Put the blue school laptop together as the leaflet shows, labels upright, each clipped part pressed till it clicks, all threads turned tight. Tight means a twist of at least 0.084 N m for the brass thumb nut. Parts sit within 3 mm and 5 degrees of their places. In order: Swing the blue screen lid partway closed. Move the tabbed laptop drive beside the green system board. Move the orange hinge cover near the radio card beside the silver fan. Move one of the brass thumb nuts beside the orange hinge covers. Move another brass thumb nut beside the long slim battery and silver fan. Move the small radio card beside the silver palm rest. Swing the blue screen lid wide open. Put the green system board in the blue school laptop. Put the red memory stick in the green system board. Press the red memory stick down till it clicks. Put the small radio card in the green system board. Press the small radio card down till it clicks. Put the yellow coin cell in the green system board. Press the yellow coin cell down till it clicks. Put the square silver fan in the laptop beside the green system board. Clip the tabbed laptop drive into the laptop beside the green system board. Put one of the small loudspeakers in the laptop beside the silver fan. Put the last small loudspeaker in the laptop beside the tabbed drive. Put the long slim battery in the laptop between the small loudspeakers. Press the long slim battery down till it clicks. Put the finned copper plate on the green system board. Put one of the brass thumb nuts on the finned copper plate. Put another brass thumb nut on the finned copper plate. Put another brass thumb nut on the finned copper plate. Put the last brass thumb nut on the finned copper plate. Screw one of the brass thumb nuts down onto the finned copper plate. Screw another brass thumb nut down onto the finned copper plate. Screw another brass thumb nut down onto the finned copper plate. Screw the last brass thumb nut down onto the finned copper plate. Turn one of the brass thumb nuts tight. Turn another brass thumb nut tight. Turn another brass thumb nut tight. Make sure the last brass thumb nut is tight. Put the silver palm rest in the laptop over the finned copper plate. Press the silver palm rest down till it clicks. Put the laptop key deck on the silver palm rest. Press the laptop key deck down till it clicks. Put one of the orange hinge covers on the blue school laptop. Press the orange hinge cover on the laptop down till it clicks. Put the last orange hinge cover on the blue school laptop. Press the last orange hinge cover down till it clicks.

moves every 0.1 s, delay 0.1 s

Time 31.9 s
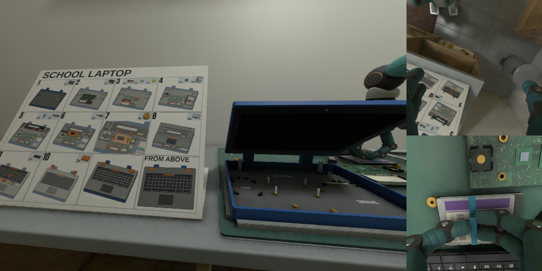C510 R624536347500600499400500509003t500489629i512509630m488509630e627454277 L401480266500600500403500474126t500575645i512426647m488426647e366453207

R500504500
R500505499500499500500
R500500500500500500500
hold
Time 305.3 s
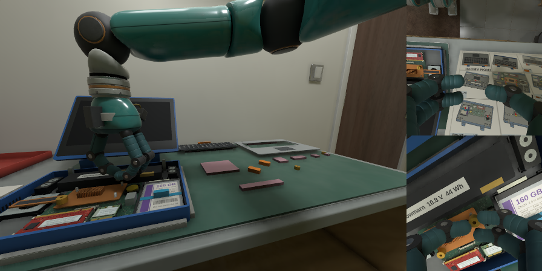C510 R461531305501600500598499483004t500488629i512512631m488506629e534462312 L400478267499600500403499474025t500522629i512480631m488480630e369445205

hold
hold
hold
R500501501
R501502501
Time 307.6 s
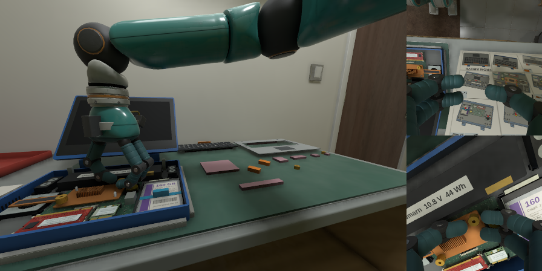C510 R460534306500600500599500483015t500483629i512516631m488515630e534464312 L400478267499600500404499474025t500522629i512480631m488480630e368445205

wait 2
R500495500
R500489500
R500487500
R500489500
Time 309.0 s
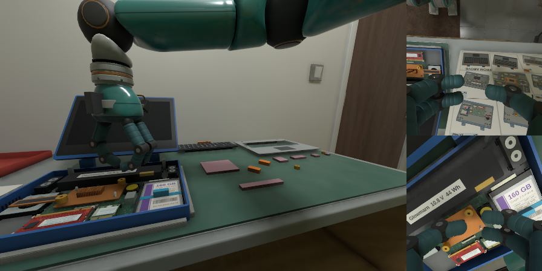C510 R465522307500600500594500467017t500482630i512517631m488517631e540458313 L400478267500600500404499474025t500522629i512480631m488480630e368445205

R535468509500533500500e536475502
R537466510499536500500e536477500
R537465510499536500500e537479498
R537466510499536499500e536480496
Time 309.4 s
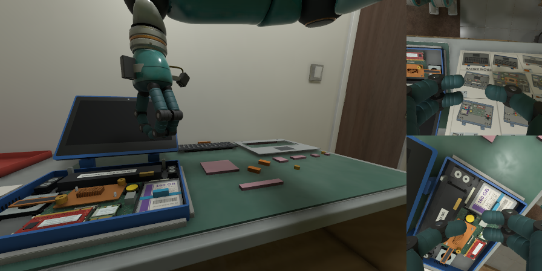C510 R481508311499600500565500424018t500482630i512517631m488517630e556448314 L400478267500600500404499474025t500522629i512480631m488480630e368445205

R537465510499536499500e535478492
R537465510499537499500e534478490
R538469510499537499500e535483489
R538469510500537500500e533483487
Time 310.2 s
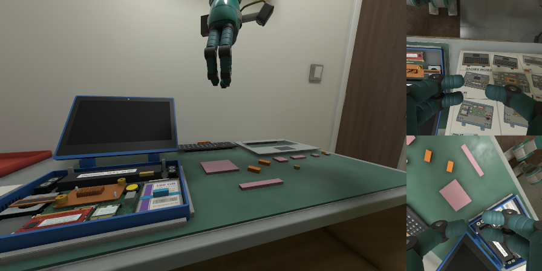C510 R515488321500600500458499409018t500482630i512517631m488517630e587436304 L400478267500600500404499474025t500522629i512480631m488480630e368445205

R539523510500538499500e531508488
R539531510500537499500e531512488
R538534510500536500500
R538534510500536500500
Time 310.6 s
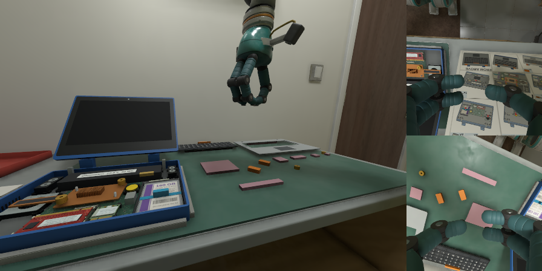C510 R532500325500600500415500447018t500482630i512517631m488517630e601441298 L400478267500600500404500474025t500522629i512480631m488480630e368445205

R538535510500536499500
R538534510500536499500
R538534509500536500500
R538534509500536500500
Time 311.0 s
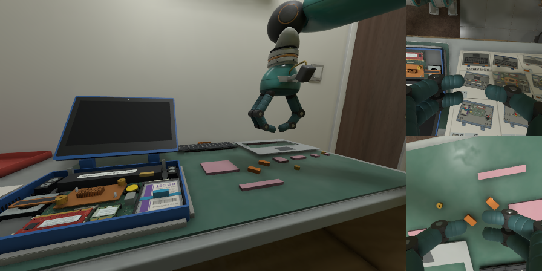C510 R548515330500600499400500499018t500482630i512517631m488517630e612447292 L400478267500600500404499474025t500522629i512480631m488480630e368445205

R536533509500534500500e514507488
R530531508501529499500
R519525505501518499500
R509518502500508500500
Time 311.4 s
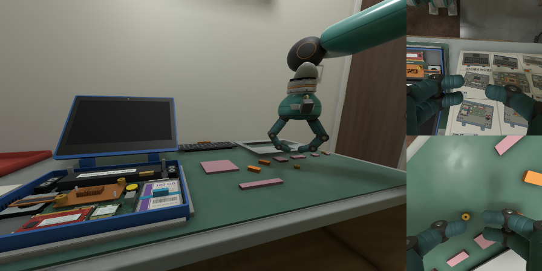C510 R560528333500600499408500540018t500482630i512517631m488517630e617449289 L400478267499600500404499474025t500522629i512480631m488480630e368445205

R503510501
hold
hold
hold
R502503499
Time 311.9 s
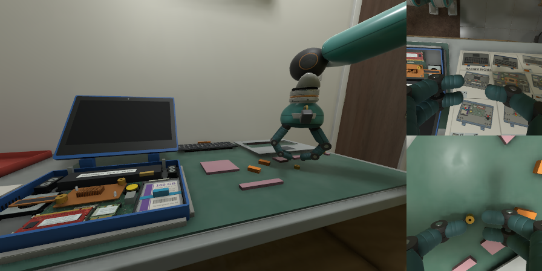C510 R561531333500600499409500542018t500482630i512517631m488517630e617450289 L400478267499600500404499474025t500522629i512480631m488480630e368445205

R504507498
R505509498
R505508499
R503504499
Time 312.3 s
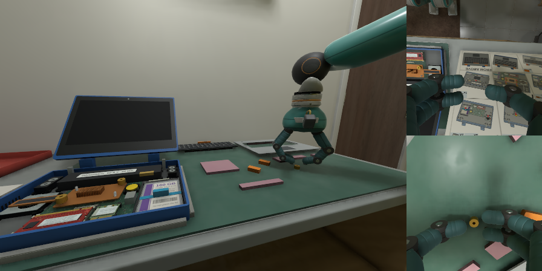C510 R563534333500600499409500542018t500482630i512517631m488517630e618451288 L400478267499600500404499474025t500522629i512480631m488480630e368445205

hold
R500500500
hold
R500501500
R500503500
R500504500
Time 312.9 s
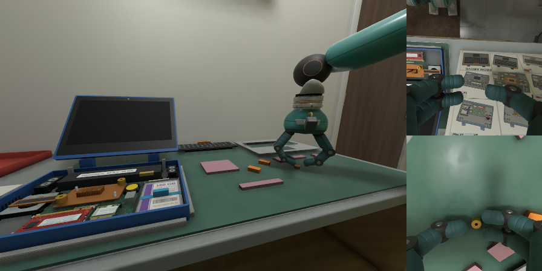C510 R563535332500600499409500542018t500482630i512517631m488517630e618451288 L400478267499600500404499474025t500522629i512480631m488480630e368445205

R500505500501500500500
R500506500
R500505500
R500505501
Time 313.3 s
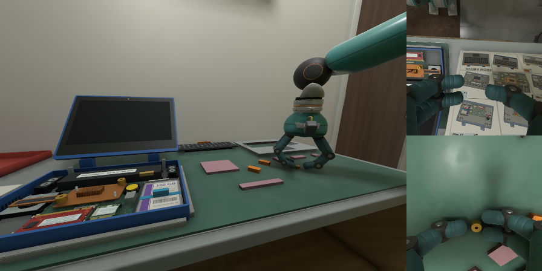C510 R563537332500600500409500542018t500482630i512517631m488517630e618452288 L400478267499600500404499474025t500522629i512480631m488480630e368445205

R500505501
R500505500
R500500500
hold
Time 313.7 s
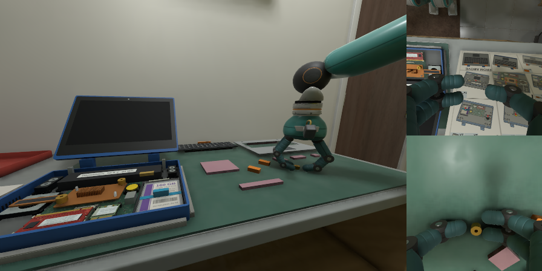C510 R563538333500600500409500542018t500482629i512517631m488517630e617452289 L400478267499600500404499474025t500522629i512480631m488480630e368445205

hold
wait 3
Rt500505500i500496500m500496500
Ri500495500m500495500
R500501500t500505500i500495500
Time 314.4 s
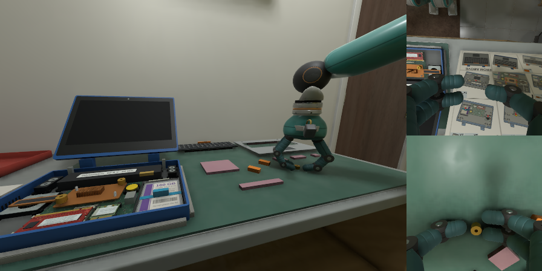C510 R563538333500600500409500542014t500484630i512515631m488515630e617452289 L400478267499600500404499474025t500522629i512480631m488480630e368445205

R500502500t500504500i500495500m500495500
Ri500495500m500495500
R500503500t500498500i500495500m500501500
Ri500495500m500501500
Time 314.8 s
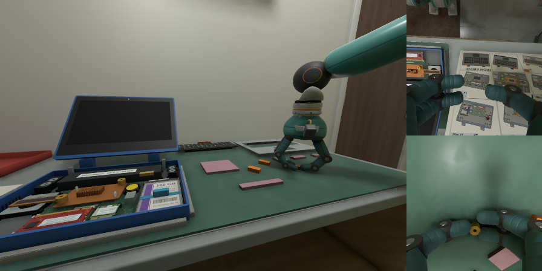C510 R563538333500600500409500542006t500488630i512509631m488512631e617452289 L400478267499600500404499474025t500522629i512480631m488480630e368445205

R501502500t500500499i500500499m500499500
Rt500503499i500500499m500497499
Rt500504499i500499499m500496499
hold
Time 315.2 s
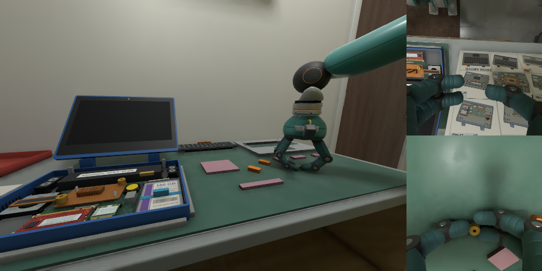C510 R563538333500600500409500542005t500487629i512508630m488512630e617452289 L400478267499600500404499474025t500522629i512480631m488480630e368445205

hold
R500493500
R499484499
R491477497i500499500m500495498
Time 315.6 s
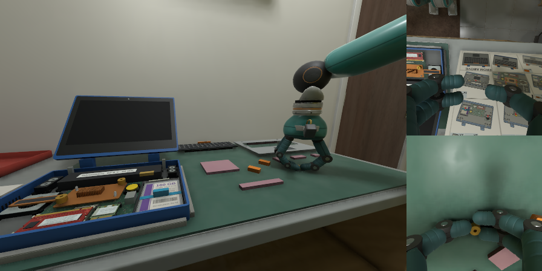C510 R563536333500600500409500542004t500488629i512506629m488512631e618451288 L400478267499600500404499474025t500522629i512480631m488480630e368445205

R481475494
R467483489
R456493486
R451498484e473496524
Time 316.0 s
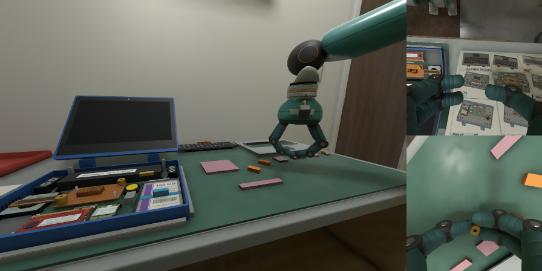C510 R553528329500600500409500542004t500488629i512506629m488512631e613450293 L400478267499600500404499474025t500522629i512480631m488480630e368445205

R450499484
R450499483499500501500
R451500483
R451500483
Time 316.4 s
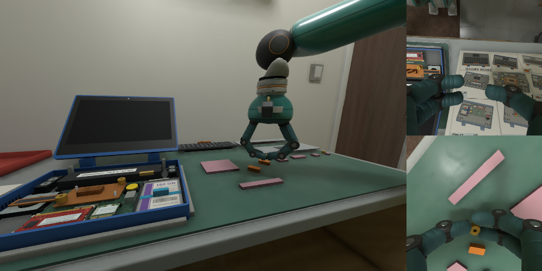C510 R531527321500600500409500542004t500488629i512506629m488512631e599449303 L400478267499600500404499474025t500522629i512480631m488480630e368445206

R450500483
R450500483e455498519
R451500483e453496515
R451500484
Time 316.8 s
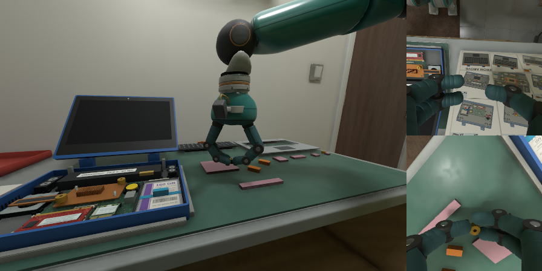C510 R510527313500600500409500542004t500488629i512506629m488512631e579449311 L400478267499600500404499474025t500522629i512480631m488480630e368445205

R451500483
R451500483
R451499483
R451500483e449500499
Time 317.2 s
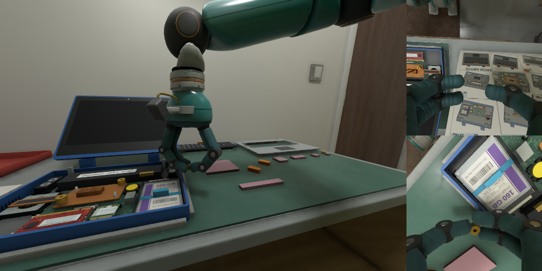C510 R488527306500600500409501542004t500488629i512506629m488512631e557451314 L400478267499600500404499474025t500522629i512480631m488480630e368445205

R451500484
R454500485
R460502486
R474506491
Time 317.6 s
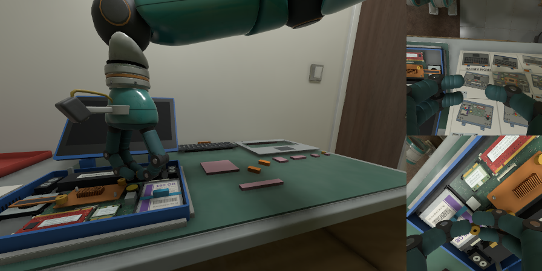C510 R470528300501600499409501542004t500488629i512506629m488512631e541451313 L400478267499600500404499474025t500522629i512480631m488480630e368445205

R487511495
R496509498
hold
hold
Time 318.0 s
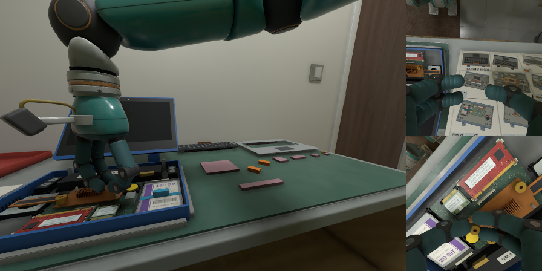C510 R462531297500600499409500542004t500488629i512506629m488512631e534454311 L400478267499600500404499474025t500522629i512480631m488480630e368445205

hold
hold
R500502501501500500500
R500504501
R500504500501500500500
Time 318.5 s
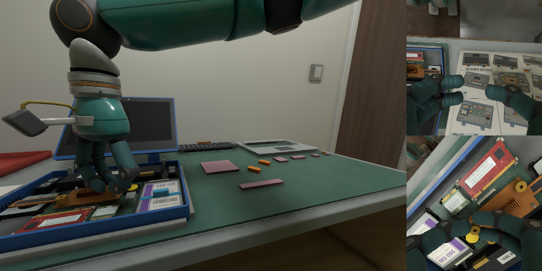C510 R463532297500600500409500542004t500488629i512506629m488512631e533455311 L400478267499600500404499474025t500522629i512480631m488480630e368445205

R500503500
R500503500
R500503500
R500502501
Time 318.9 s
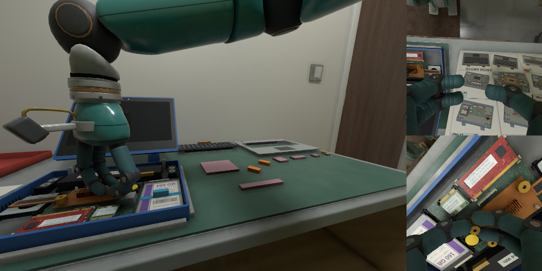C510 R463533297500600501409500542004t500488629i512506629m488512631e533455311 L400478267499600500404499474025t500522629i512480631m488480630e368445205

R500502501
hold
hold
R500499500
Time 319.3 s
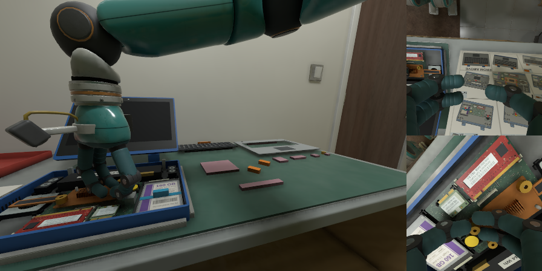C510 R463534297500600501409500542004t500488629i512506629m488511631e533456311 L400478267499600500404499474025t500522629i512480631m488480630e368445205

hold
hold
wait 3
R501497499
R501494499
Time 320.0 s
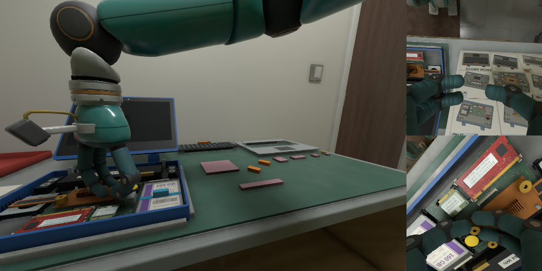C510 R463533297500600501409500542004t500488629i512506629m488511631e534455311 L400478267499600500404499474025t500522629i512480631m488480630e368445205

R500495499
hold
R500500500499500499500
hold
